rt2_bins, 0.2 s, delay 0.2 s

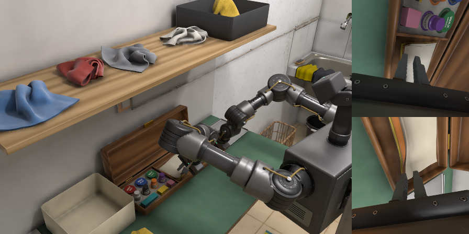R 620 38 59, 54 11 -84, 82 16 55, 14. L 581 243 59, 54 11 -84, 82 16 55, 14. Base. Camera -331 991 1060, 67 -53 -52, -62 -79 0

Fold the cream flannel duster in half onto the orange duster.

0 128 128 130 126 133 128 224 128 128 129 126 133 128 223 128 128 128
